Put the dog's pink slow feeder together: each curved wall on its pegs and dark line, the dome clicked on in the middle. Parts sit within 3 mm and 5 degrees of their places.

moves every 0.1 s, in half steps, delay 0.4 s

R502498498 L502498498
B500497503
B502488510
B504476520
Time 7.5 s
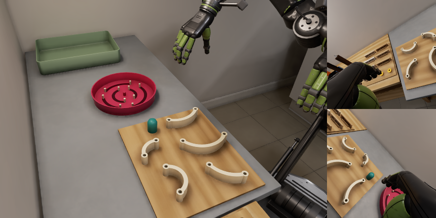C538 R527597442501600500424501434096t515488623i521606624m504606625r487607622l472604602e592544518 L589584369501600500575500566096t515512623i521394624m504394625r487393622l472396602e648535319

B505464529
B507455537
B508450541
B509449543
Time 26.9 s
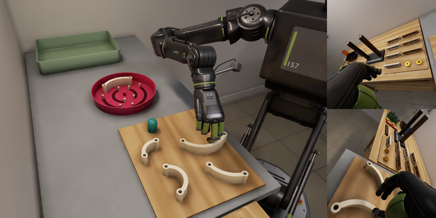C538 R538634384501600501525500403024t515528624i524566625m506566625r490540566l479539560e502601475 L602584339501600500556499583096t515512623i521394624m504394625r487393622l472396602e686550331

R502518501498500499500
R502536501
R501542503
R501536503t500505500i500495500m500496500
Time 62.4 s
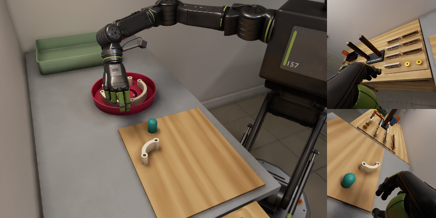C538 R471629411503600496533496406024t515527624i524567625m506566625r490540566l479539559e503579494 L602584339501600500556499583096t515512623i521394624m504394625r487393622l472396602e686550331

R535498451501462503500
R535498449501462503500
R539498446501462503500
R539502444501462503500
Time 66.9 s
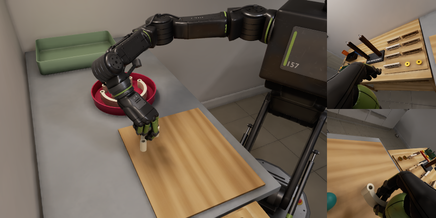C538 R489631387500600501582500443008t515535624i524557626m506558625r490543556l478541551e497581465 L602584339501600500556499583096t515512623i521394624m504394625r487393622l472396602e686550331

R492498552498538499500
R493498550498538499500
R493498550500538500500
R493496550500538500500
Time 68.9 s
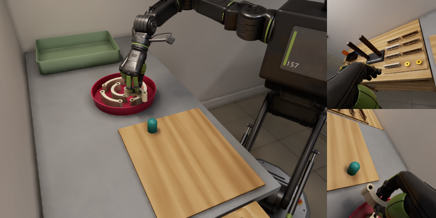C538 R478629440501600500455500410008t515535624i524557626m506558625r490543556l478541551e527570527 L602584339501600500556500583096t515512623i521394624m504394625r487393622l472396602e686550331

R492500552500538500500e530496517
R490500552500538500500
R492504552500538500500
R492512552503538499500
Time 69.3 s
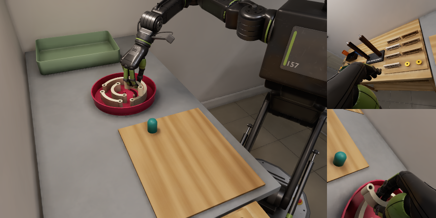C538 R476629451500600500433500426008t515535624i524557626m506558625r490543556l478541551e534567531 L602584339501600500556500583096t515512623i521394624m504394625r487393622l472396602e686550331

R491520542501534498500
R496530522500526500500
R500526506500516500500
hold
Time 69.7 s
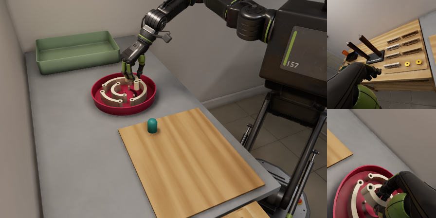C538 R473631463501600501414501448008t515535624i524557626m506558625r490543556l478541551e540565535 L602584339501600500556500583096t515512623i521394624m504394625r487393622l472396602e686550331

hold
hold
hold
R501498498
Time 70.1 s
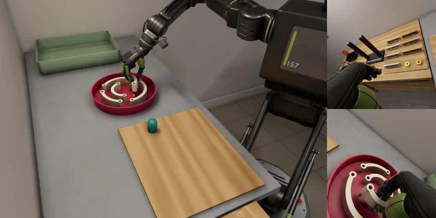C538 R473636466501600500408501460008t515535624i524557626m506558625r490543556l478541551e540566535 L602584339501600500556500583096t515512623i521394624m504394625r487393622l472396602e686550331

R499500496
hold
hold
hold
R502506501499502502500
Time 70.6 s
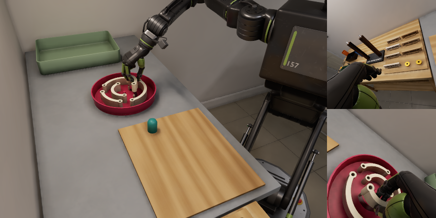C538 R473636466501600500408501460008t515535624i524557626m506558625r490543556l478541551e539566535 L602584339501600500556500583096t515512623i521394624m504394625r487393622l472396602e686550331

R501514503499504502500
R499516502
R500516500
R501512498
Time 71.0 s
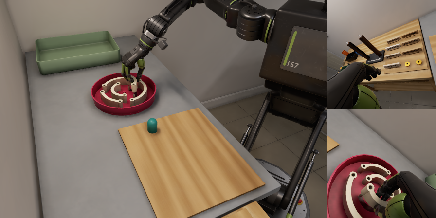C538 R473637466501600500408501460008t515535624i524557626m506558625r490543556l478541551e539566534 L602584339501600500556500583096t515512623i521394624m504394625r487393622l472396602e686550331

R501508498
R501506498
R503508499
hold
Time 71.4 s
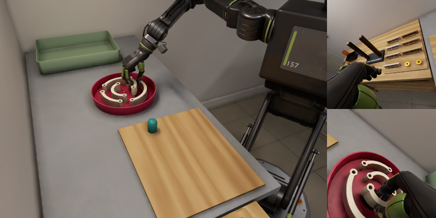C538 R472641466500600500408500461008t515535624i524557626m506558625r490543556l478541551e538567534 L602584339501600500556500583096t515512623i521394624m504394625r487393622l472396602e686550331

hold
hold
hold
R501504498501500496500t502522492i498489496m500491496
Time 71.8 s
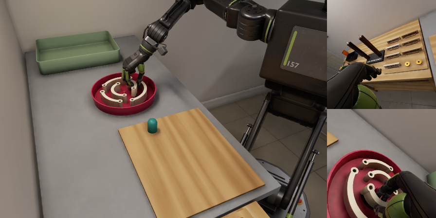C538 R472642466500600500408500461008t514535624i524557626m506558625r490543556l478541551e538567534 L603584339501600500556500583096t515512623i521394624m504394625r487393622l472396602e686550331

R499512497503500492500t503523491m500490495e489506496
R499514497503500491500i498488496
R499510497503500491500
R501508498
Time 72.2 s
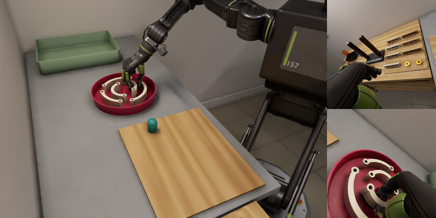C538 R472643466501600500408501461008t514535624i524557626m506558625r490543556l478541551e537567534 L603584339501600500556500583096t515512623i521394624m504394625r487393622l472396602e686550331

R503504499503500497500
R503502499
R503502499501500498500
hold
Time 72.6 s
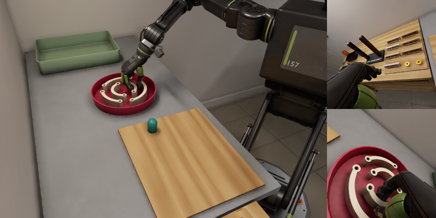C538 R472645466507600502408507461008t515534624i524557626m506558624r490543556l478541551e534568532 L602584339501600500556500583096t515512623i521394624m504394625r487393622l472396602e686550331

hold
R503500499t502518494i498491497m499493497
R504498499t501506498i499497499m500498499
Rt500499500i500501500m500501500
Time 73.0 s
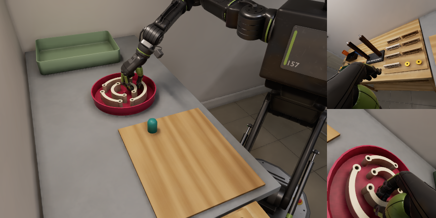C538 R472645466508600503408508462008t515534624i524557626m506558624r490543556l478541551e534568532 L603584339501600500556500583096t515512623i521394624m504394625r487393622l472396602e686550331

Rt500497500i500503500m500503500
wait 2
R503478499
R503456499t500495500i500508499m500505500r500499501l500499501
R505432491500504500500t500484500i500520499m500518501r500499502l501498503
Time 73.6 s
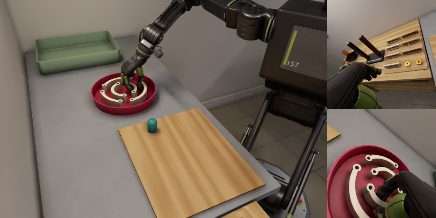C538 R472645466508600503408509462013t515532625i524559626m506560625r490543556l478541551e534568532 L602584339501600500556500583096t515512623i521394624m504394625r487393622l472396602e686550331

R510418478499506502500m500516501r500498506l500498505
R521430446499508504500i499510500m500510500r500499504e483508488
R530456417499510504500r500499506l500500502e458516474
R534478400501510504500i500499500r500499505l501500502e433522455
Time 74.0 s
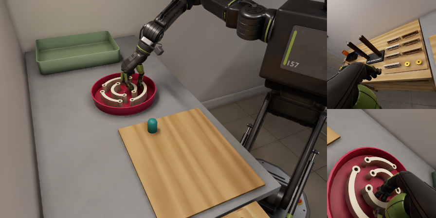C538 R473639466508600503408509462021t514528625i524565625m506564625r490543556l478541552e536566533 L602584339501600500556500583096t515512623i521394624m504394625r487393622l472396602e686550331

R536492394501512504500r500499503
R537498392499512504500r500500502
R538500395499512502500l500500502
R539498397499512504500
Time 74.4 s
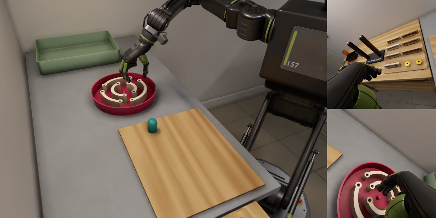C538 R478627450505600502405506469048t514515625i524579625m506578625r490540564l478539556e529569528 L603584339501600500556500583096t515512623i521394624m504394625r487393622l472396602e686550331

R540498395499510504500
R538502401499510504500
R533512414501510503500
R522522444501506503500
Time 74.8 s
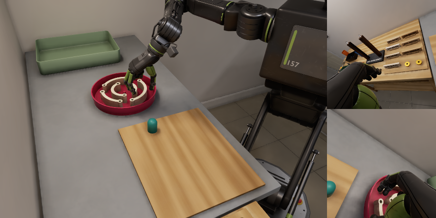C538 R485627430503600501403504477048t514515625i524578625m506578625r490540566l479539558e511574510 L602584339501600500556500583096t515512623i521394624m504394625r487393622l472396602e686550331

R511528476
R504518495
hold
hold
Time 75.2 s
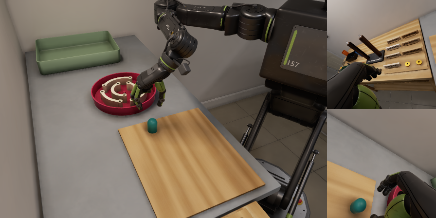C538 R492629410501600501401501484048t514515625i524578625m506578625r490540566l478539559e501580489 L602584339501600500556499583096t515512623i521394624m504394625r487393622l472396602e686549331

R502498501
R502502501
R502518501498502499500
R502536501
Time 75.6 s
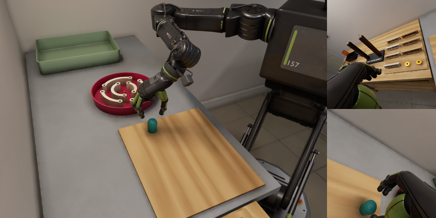C538 R493632409501600501401501484048t514515625i524578625m506578625r490540566l478539559e501581488 L602584339501600500556500583096t515512623i521394624m504394625r487393622l472396602e686549331

R502542501
R502538501t501506500i500495500m500495500
R502524501
R504510501i500495500m500495500
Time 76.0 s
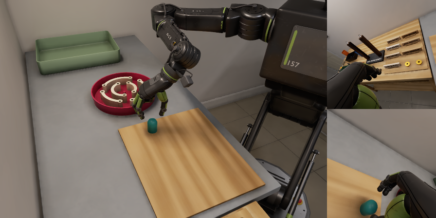C538 R493635409501600500401501485048t514515625i524578625m506578625r490540566l478539559e501582488 L602584339501600500556499583096t515512623i521394624m504394625r487393622l472396602e686550331

R504502501t500505500i500495500m500495500
Rt500504500i500495500m500495500
R502498501t500504500i500495500m500495500
Rt500505500i500495500m500495500
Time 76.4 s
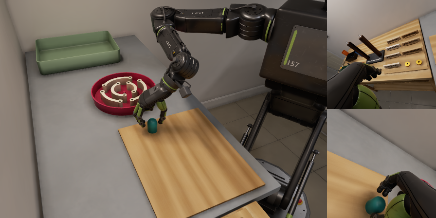C538 R493643409501600500401501485039t515520625i524574625m506574625r490540566l478539559e501584488 L602584339501600500556499583096t515512623i521394624m504394625r487393622l472396602e686550331

Rt499500500i500495500m500501500
Rt500502500i500499500m500499500
Rt500508498i499498499m500497499r500500499
Rt501513497i499496499m500494498r500500497l501500498
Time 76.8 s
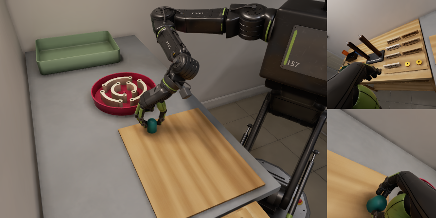C538 R493643409501600500401501485029t515523625i524568625m506568625r490540566l478539559e501584488 L602584339501600500556499583096t515512623i521394624m504394625r487393622l472396602e686550331

Rt501511497i499496499m500495498
Rr500500497l501501497
R501498503i499495499r500500497
Rr500500497l500500498
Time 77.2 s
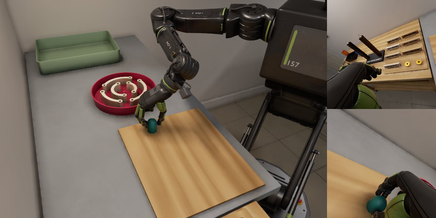C538 R493643409501600500401501485028t515524625i524567625m506568625r490540565l478539559e501584488 L602584339501600500556499583096t515512623i521394624m504394625r487393622l472396602e686550331

Rt501510498r500500497l500500498
Rr500500497l500500498
Rt501511498l500501498
Rm500494499r500501498l500501498
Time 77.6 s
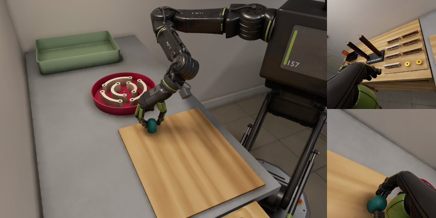C538 R493643409501600500401501485027t515525624i524567625m506568625r490540561l479540555e501584488 L602584339501600500556499583096t515512623i521394624m504394625r487393622l472396602e686550331

R504488501t501516496i499492497m499492497l500501498
R503470503t501518496m499491497r500501498
R497446508t501519495i499491498m500490497r499501499l500501499
R492424516i499491498r499501499
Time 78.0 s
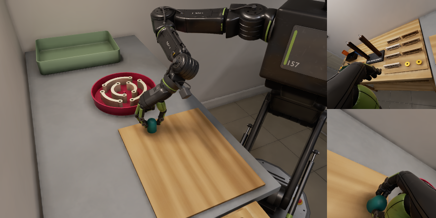C538 R493643409501600500401501485027t515525624i524567626m506568625r490541558l479541553e501584488 L602584339501600500556499583096t515512623i521394624m504394625r487393622l472396602e686550331

R481426540t501519495r499501499
R465452568m499490496r500501499
R452478587t502520494i498490497
R447492596
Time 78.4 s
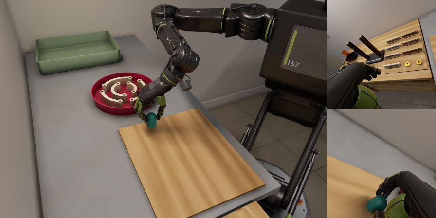C538 R492633411501600500401501485026t515525624i524566625m506568626r490542556l478542551e502581491 L602584339501600500556499583096t515512623i521394624m504394625r487393622l472396602e686550331

R447498596r500501500e557478589
R447500596t501520494
R447500594
R447500594
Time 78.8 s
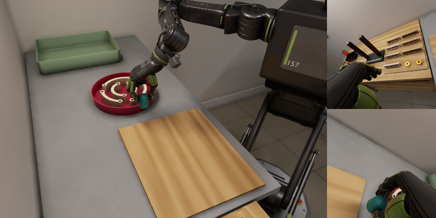C538 R482627427501600500401501485026t516526624i524566625m505567625r490543556l478542551e510574509 L602584339501600500556499583096t515512623i521394624m504394625r487393622l472396602e686550331

R448504592
R452512585e541492534
R465522562
R483530530
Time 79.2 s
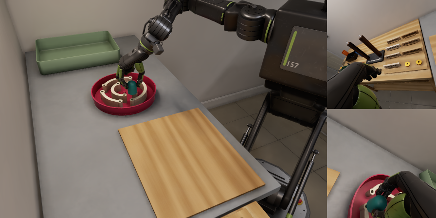C538 R470627448501600500401501485026t516526624i524566625m505567625r490543556l478542551e523570523 L602584339501600500556500583096t515512623i521394624m504394625r487393622l472396602e686550331

R495526507502500501500
R501512498
hold
hold
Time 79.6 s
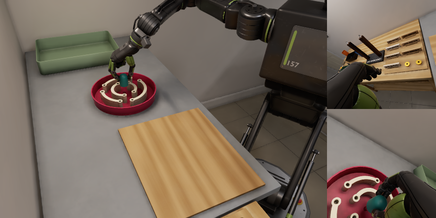C538 R462632461501600500401501485026t515526624i524566625m505567625r490543556l478542551e529568528 L602584339501600500556500583096t515512623i521394624m504394625r487393622l472396602e686550331

hold
hold
hold
hold
hold
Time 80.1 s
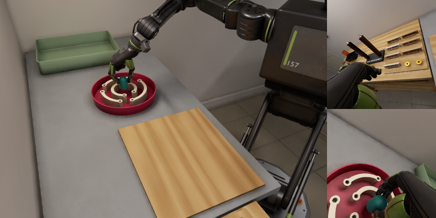C538 R462634461501600501401501485026t515526624i524566625m505567625r490543556l478542551e528568528 L602584339501600500556500583096t515512623i521394624m504394625r487393622l472396602e686550331

R501508496499500502500t500520494
R504520495
R503522497
R501518498
R501514498
R501512498
R502512501
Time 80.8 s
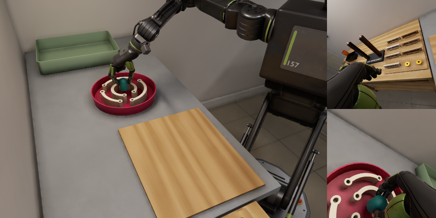C538 R462637461500600500401500485026t515526624i524566625m505568625r490543556l478542551e527568527 L602584339501600500556500583096t515512623i521394624m504394625r487393622l472396602e686550331

R502514501
R501510498
R501502498
hold
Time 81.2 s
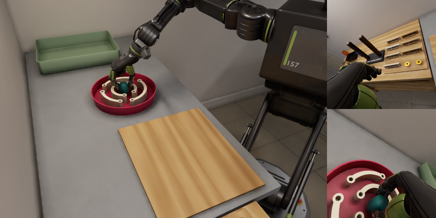C538 R462641461500600500401500485026t514526624i524566625m505567625r490543556l478542551e527569526 L602584339501600500556500583096t515512623i521394624m504394625r487393622l472396602e686550331

hold
R500502500t503530489i498485495m500485494
R500510500t504540483i497480493m500480491
R501514498t504540482
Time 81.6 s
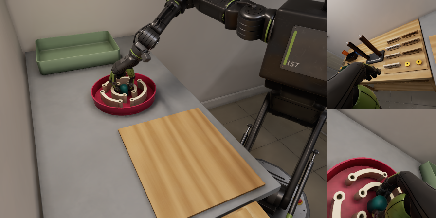C538 R462643461500600500401500485026t514525624i524566625m505567625r490543556l478542551e526569526 L602584339501600500556500583096t515512623i521394624m504394625r487393622l472396602e686550331

R502518501t504541482m500480491
R500524500
R500530500t505540482
R500534500
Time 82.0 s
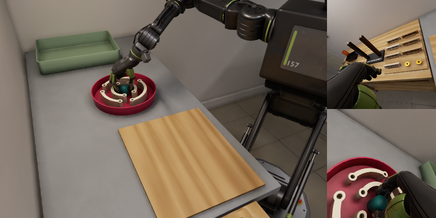C538 R462643461500600500401500485025t514526624i523565625m506567625r490543556l478542551e526569526 L603584339501600500556500583096t515512623i521394624m504394625r487393622l472396602e686550331

R500538500
R500540500
R500540500
hold
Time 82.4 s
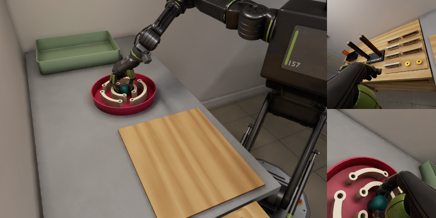C538 R462644461499600500401499485025t514526624i523565625m507567625r490543556l478542551e525569526 L604584339500600500556500583096t515512623i521394624m504394625r487393622l472396602e686550331

hold
R502522501t505539484i498483494m499482493
R502506501t505537485m499483493
R502496501t505535487i498484495m499483494
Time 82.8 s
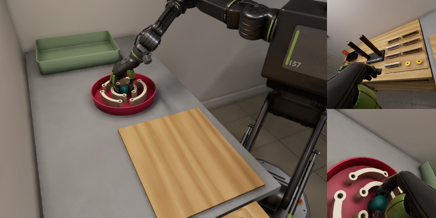C538 R462644461498600500401498485025t514525624i523564625m507566624r490543556l478542551e525569525 L604584339500600500556500583096t515512623i521394624m504394625r487393622l472396602e686550331

R502490501t504534487i498485495m499484494
R503490499
R503490499t504533488
hold
hold
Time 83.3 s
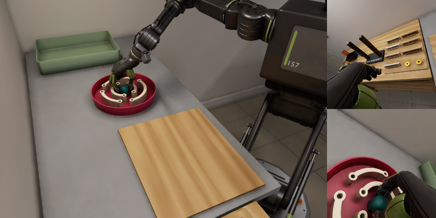C538 R462643461500600500401500485025t515525624i524565625m506567625r490543556l478542551e526568526 L602584339501600500556499583096t515512623i521394624m504394625r487393622l472396602e686550331

R503494499t503532488i498486495m500484493
R503498499t502525493i498489497m500488496
Rt501509498i499496499m500496499
Rt500499500i500501500m499501500
Rt500497500i500503500m500503500
Rt500495500i500505500m500505500
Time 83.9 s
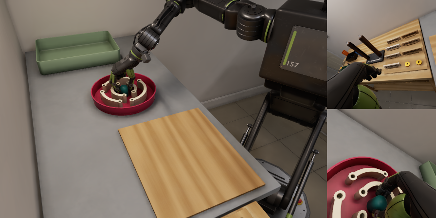C538 R462643461500600500401500485026t514525624i524565625m506567625r490543556l478542551e526568526 L602584339501600500556500583096t515512623i521394624m504394625r487393622l472396602e687550331

Rt500495500i500506500m500506500r500498503l501498502
Rt501497500i500504500m500504500r500499503l500499503
Rt501500500r500498506l501498506
hold
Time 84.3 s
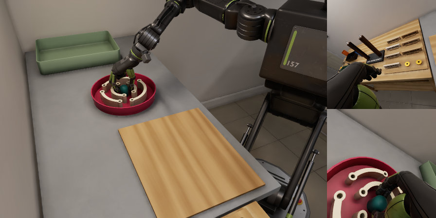C538 R462643461500600500401500485033t514522624i524569625m506571626r490543556l478542551e526568526 L602584339501600500556500583096t515512623i521394624m504394625r487393622l472396602e686550331

Rt500502500l500500503
Rt500501500r500500502l500500502
Rr500500502l500500502
Rm500502500r500500502
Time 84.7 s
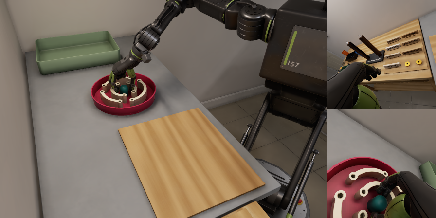C538 R462643461500600500401500485038t515520624i524573625m506573625r490541562l479539557e526568526 L602584339501600500556500583096t515512623i521394624m504394625r487393622l472396602e686550331

R502496501r500500502
R502482501
R503462499t500494500i499506500m500509500
R504436499t500489500i499512500m500510500e518500515
R509414505e525500520
R523406519t500494500m500503500
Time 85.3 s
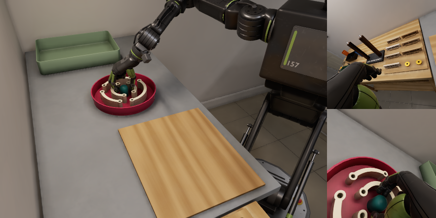C538 R462643461500600500401500485038t515521624i524573625m506574625r490541565l478539559e526568526 L602584339501600500556500583096t515512623i521394624m504394625r487393622l472396602e686550331

R535410532
R544424543
R549438547
R540456538
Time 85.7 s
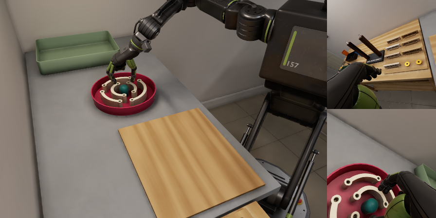C538 R463628462500600500401500485058t515511624i523584625m506584625r490541566l478539559e532567530 L602584339501600500556500583096t515512623i521394624m504394625r487393622l472396602e686550331

R527472525
R514488509
R504496501
hold
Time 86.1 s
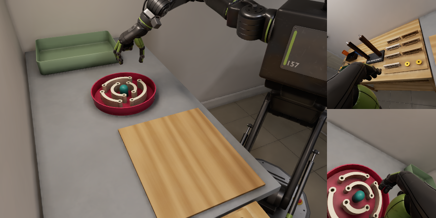C538 R472613471500600500401500485060t515510625i523584625m506584625r490541566l478539559e545564537 L603584339501600500556500583096t515512623i521394624m504394625r487393622l472396602e686550331

hold
hold
hold
hold
